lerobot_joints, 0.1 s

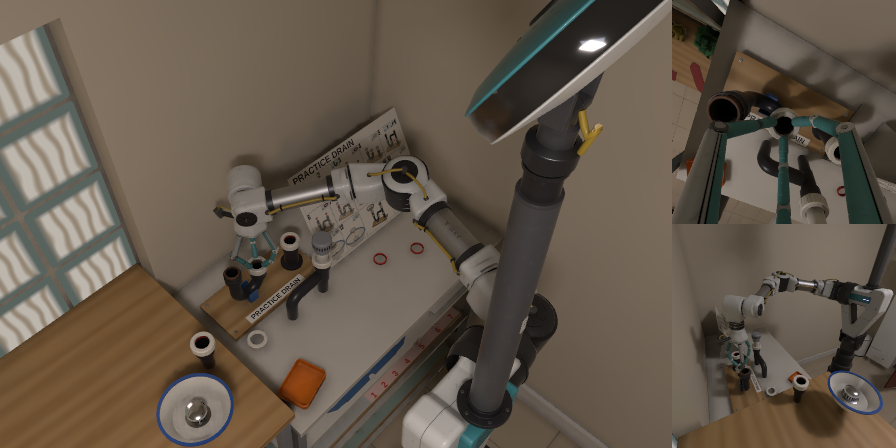R joints 101 20 -106 73 100 -78 144, 710 -96 139, 1 0 -100, -5 -100 0, 27, tips 0 -19 199, 17 11 199, -19 10 199. Torso joints 313. Base. Camera -142 495 1522, 44 -46 -77, -72 -69 0
{"j1.pos": 100.5, "j2.pos": 19.9, "j3.pos": -106.3, "j4.pos": 73.1, "j5.pos": 99.9, "j6.pos": -78.5, "j7.pos": 144.4, "grip.pos": 16, "thumb_x.pos": 0.0, "thumb_y.pos": -19.2, "thumb_z.pos": 199.5, "index_x.pos": 16.7, "index_y.pos": 10.6, "index_z.pos": 199.4, "middle_x.pos": -18.6, "middle_y.pos": 9.9, "middle_z.pos": 199.3, "t1.pos": 312.5, "forward.pos": 0.0, "left.pos": 0.0, "turn_left.pos": 0.0}

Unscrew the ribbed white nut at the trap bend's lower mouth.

{"j1.pos": 99.4, "j2.pos": 20.0, "j3.pos": -105.2, "j4.pos": 73.0, "j5.pos": 98.7, "j6.pos": -79.1, "j7.pos": 111.5, "grip.pos": 15, "thumb_x.pos": 0.0, "thumb_y.pos": -20.3, "thumb_z.pos": 199.7, "index_x.pos": 16.9, "index_y.pos": 9.7, "index_z.pos": 199.7, "middle_x.pos": -17.2, "middle_y.pos": 10.5, "middle_z.pos": 199.5, "t1.pos": 311.0, "forward.pos": -0.1, "left.pos": 0.0, "turn_left.pos": 0.0}
